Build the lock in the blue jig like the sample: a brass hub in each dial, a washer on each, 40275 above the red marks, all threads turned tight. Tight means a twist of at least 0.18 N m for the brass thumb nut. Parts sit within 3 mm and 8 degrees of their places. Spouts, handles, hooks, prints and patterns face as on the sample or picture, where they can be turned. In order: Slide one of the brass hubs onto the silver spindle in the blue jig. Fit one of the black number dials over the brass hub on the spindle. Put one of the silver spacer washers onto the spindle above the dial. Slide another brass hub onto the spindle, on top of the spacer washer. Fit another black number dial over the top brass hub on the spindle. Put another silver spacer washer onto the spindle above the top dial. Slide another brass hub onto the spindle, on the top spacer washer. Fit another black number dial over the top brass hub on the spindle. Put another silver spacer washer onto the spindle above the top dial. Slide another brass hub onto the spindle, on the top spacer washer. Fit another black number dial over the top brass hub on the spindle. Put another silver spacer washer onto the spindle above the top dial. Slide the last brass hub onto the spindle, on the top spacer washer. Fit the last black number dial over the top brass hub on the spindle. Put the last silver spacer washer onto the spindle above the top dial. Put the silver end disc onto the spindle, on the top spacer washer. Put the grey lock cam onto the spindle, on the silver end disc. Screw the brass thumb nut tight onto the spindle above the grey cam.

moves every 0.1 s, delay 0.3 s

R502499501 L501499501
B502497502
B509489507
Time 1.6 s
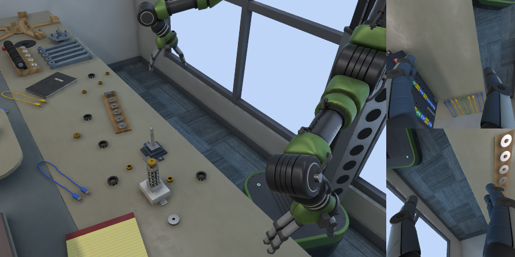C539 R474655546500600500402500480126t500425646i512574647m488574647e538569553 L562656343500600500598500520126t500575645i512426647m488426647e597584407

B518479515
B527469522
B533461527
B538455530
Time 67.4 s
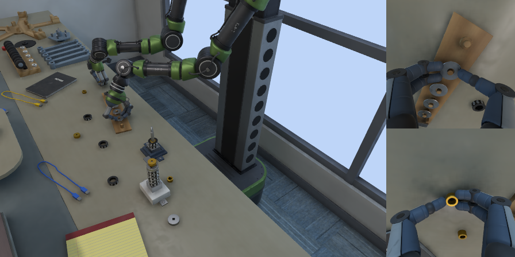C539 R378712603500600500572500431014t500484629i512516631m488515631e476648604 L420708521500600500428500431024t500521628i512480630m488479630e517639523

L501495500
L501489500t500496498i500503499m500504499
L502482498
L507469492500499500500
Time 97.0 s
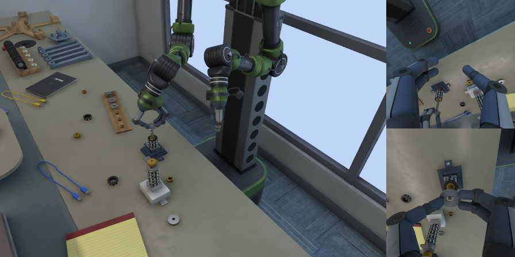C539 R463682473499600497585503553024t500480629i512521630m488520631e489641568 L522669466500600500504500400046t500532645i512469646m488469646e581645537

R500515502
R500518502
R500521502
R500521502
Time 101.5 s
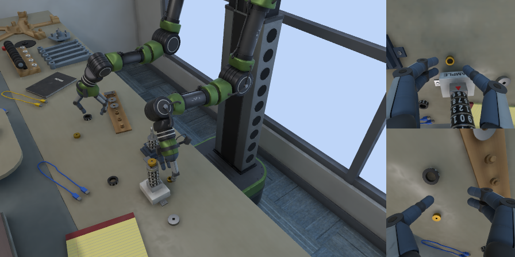C539 R389699522500600500600500499061t500460638i512538639m488539639e469643582 L481700434500600500544500410046t500532645i512469646m488469646e541647503

R490510508
R496506504500501501500
hold
hold
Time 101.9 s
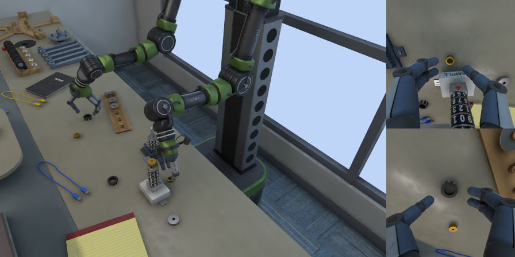C539 R382704527501600500600499494061t500460638i512538639m488539639e465641582 L481700434500600500544500410046t500532645i512469646m488469646e541647503

hold
hold
hold
hold
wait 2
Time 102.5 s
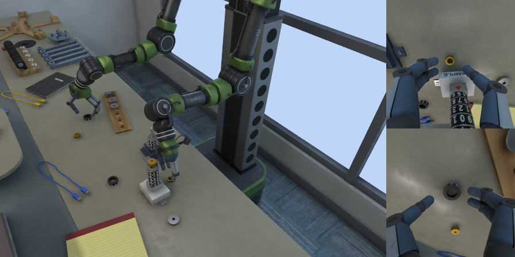C539 R381704527500600500600500493061t500460638i512538639m488539639e465641582 L481700434500600500544500410046t500532645i512469646m488469646e541647503

R501506500t500505493i500495493m500495493 L501506501t500495500i500504500m500505500
R502512500 L501513501
R502518500t500505493i500496493m500495493 L501518501i500504500
R501518500t500504496i500496496m500496496 L501519500t500495500i500504500m500504500
R501516500t500505498i500496498m500495498 L501517500t500496500i500504500m500504500
R500512500i500495499 L500513500t500496500i500504500m500504500
Rt500503500i500495500m500495500 Lt500496500i500504500m500504500
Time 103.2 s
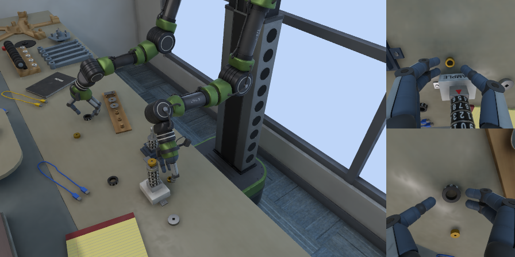C539 R382708527500600500600500493050t500466631i512533632m488533632e465641581 L481704434500600500544500410037t500527645i512473646m488474646e541647503

Rt500506500i500495500m500495500 L500503501t500496500i500504500m500504500
Ri500495500m500495500 Lt500496500i500504500m500504500
R501500501t500506500i500495500m500495500 Lt500496500i500504500m500504500
Rt500506500i500495500m500495500 Lt500496500i500504500m500504500
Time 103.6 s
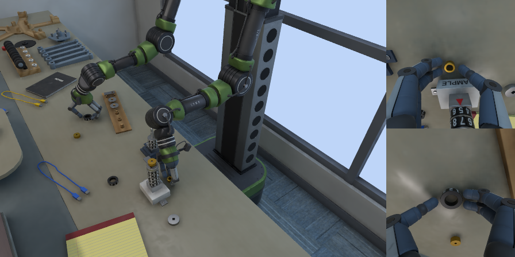C539 R382712527500600500600500493040t500470630i512527631m488528631e464641581 L481708434500600500544500410027t500522645i512477646m488478646e541647503

Rt500501500i500499500m500499500 Lt500496500i500504500m500504500
Rt500503498i500498499m500499499 Lt500496500i500504500m500504500
Rt500505497i500497498m500497498 Lt500496500i500504500m500504500
Rt500507497i500495498m500496498 Lt500501500i500499500m500499500
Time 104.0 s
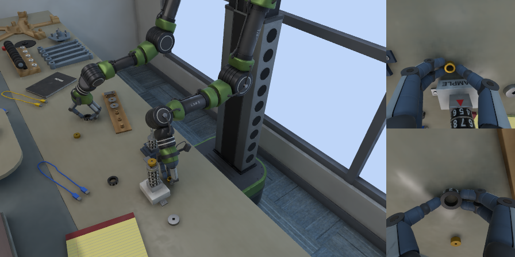C539 R382712527500600500600500493031t500475630i512524631m488523631e464641581 L481708434500600500544500410018t500518645i512482646m488483646e541647503

Rt500506497 Lt500497499i500502499m500502499
Rm500495498 Lt500494497i500504498m500504498
Lt500491497i500506498m500507498
hold
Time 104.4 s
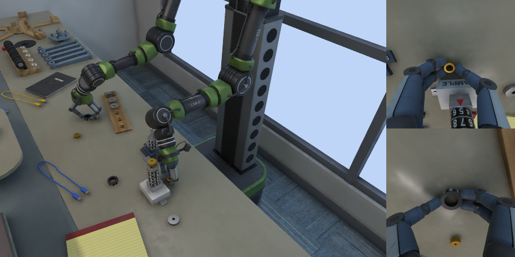C539 R382712527500600500600500493030t500476629i512524631m488523630e464641581 L481708434500600500544500410016t500517646i512483647m488484647e541647503

Lt500493498
Lt500494498
hold
Lm500506498
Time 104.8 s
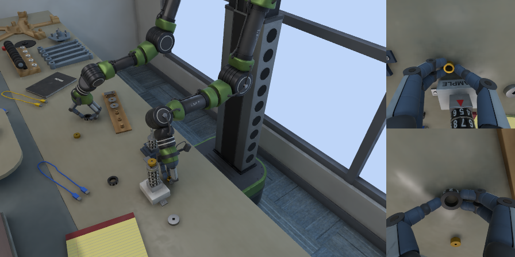C539 R382712527500600500600500493030t500476629i512524631m488523630e464641581 L481708434500600500544500410013t500515645i512484646m488485646e541647503

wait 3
L501500500
hold
hold
L501491500
L501480501
L499464502500501500500
L498451506500503500500
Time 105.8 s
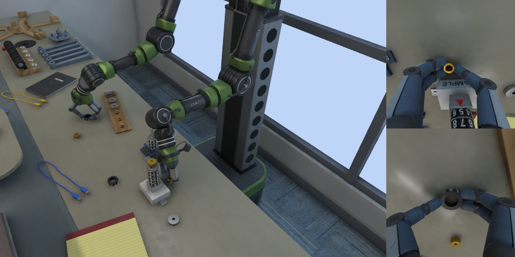C539 R382712527500600500600500493030t500476629i512524631m488523630e464641581 L481708434500600500544500410013t500515645i512484646m488485646e541647503

L493441515500508500500
L489437524500514500500
L482442537500521500500
L477450547500528500500
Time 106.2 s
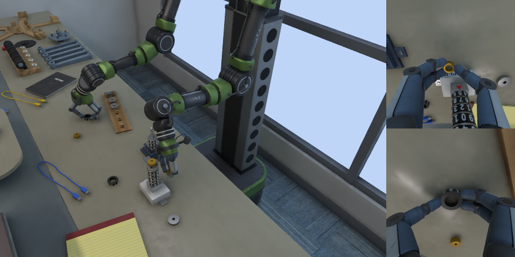C539 R382712527500600500600500493030t500476629i512524631m488523630e464641581 L480695436500600500542500409013t500515645i512484646m488485646e542647504

L473461555500533500500
L472471559500535500500
L472481557501534500500
L475488553501531500500
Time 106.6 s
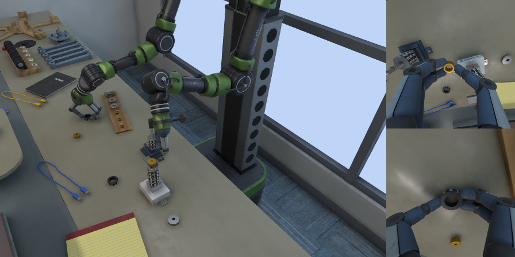C539 R382712527500600500600500493030t500476629i512524631m488523630e464641581 L473679448500600499516499401013t500515645i512484646m488485646e542647508

L479493545501527500500
Rt500505499i500494498 L482496537500522500500
L487497528500517500500
L491498520500512501500
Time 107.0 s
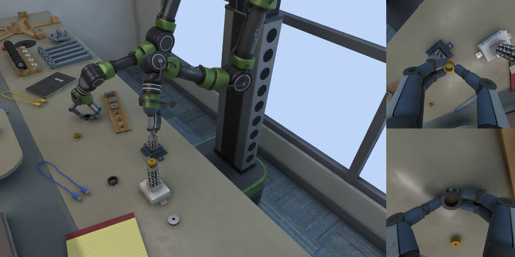C539 R382712527500600500600500493030t500476629i512524631m488523630e464641581 L465674465500600500481500402013t500515645i512484646m488485646e543648511

L495499512501507501500
hold
hold
hold
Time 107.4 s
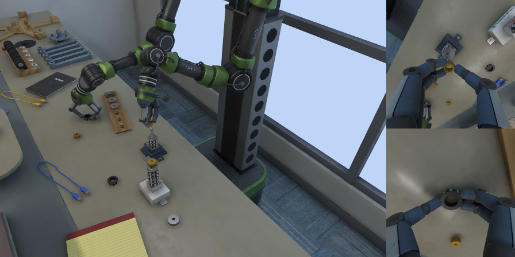C539 R382712527500600500600500493030t500476630i512523631m488523630e464641581 L461673472500600499466499406013t500515645i512484646m488485646e544648513

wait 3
L503500499501500500500
L505500498502500500500
L506502497
L505503497502500500500
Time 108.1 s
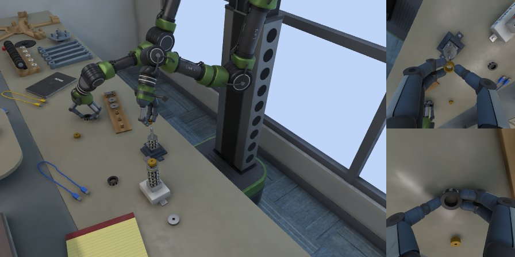C539 R382712527500600500600500493030t500476630i512523631m488523630e464641581 L460673473500600500465500406013t500515645i512484646m488485646e544648513

L504507498
L503510499
L502515500
L501517501
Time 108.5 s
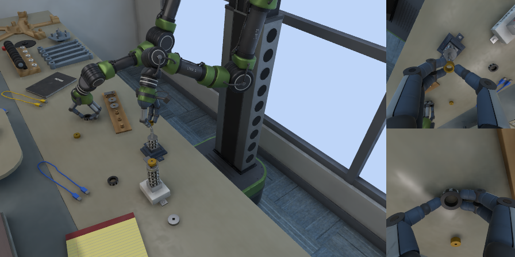C539 R382712527500600500600500493030t500476630i512523631m488523630e464641581 L462674472500600502465502406013t500515645i512484646m488485646e545648513

L500520501
L500521501
L501523501
L501522500
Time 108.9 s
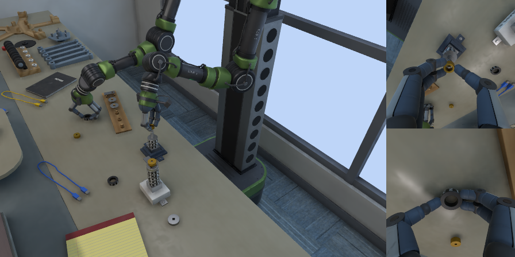C539 R382712527500600500600500493030t500476630i512523631m488523630e464641581 L462679472500600503465502406013t500515645i512484646m488485646e547649513

L501520500m500507497
L501516500
L501511501
hold
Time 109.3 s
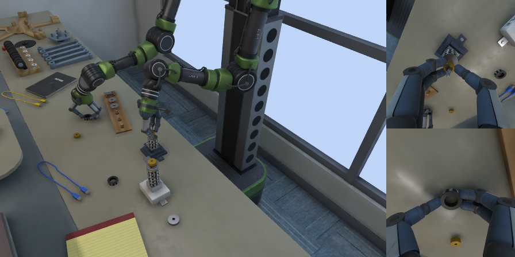C539 R382712527500600500600500493030t500476630i512523631m488523630e464641581 L462686472500600503465503406013t500515645i512484646m488485646e548649514

hold
hold
hold
hold
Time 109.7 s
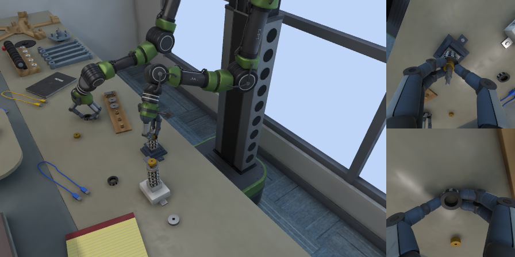C539 R382712527500600500600500493030t500476630i512523631m488523630e464641581 L462689472500600503465503406013t500515645i512484646m488485646e549649514

hold
Lt500497499i500502500m500503499
Ri500494497m500496499 Lt500509503i500490503m500488504
Lt500529507i500469506m500472506
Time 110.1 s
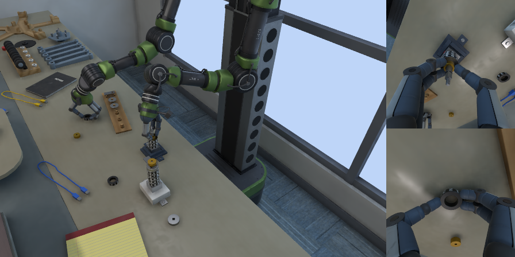C539 R382712527500600500600500493030t500476630i512523631m488523630e464641581 L462689472500600503465502406013t500515645i512484646m488485646e549649514

Lt500554502i500452503m500455504
Li500453498m500458499
Lt500533494i500471495m500471496
Lt500515495i500484495m500480494
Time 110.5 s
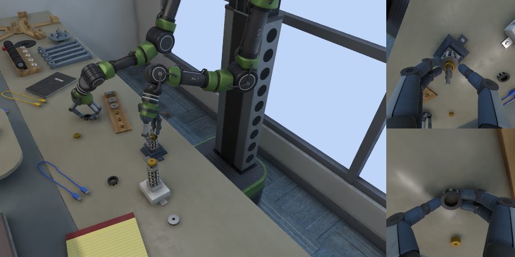C539 R382712527500600500600500493030t500476630i512523630m488523630e464641581 L462689472500600503465502406065t500541651i512458652m488461652e549649514

Lm500488496
Lm500493498
R501494500 L500494500t500492500i500508500m500507500
R501484500 L500484500t500487500i500512500m500512500
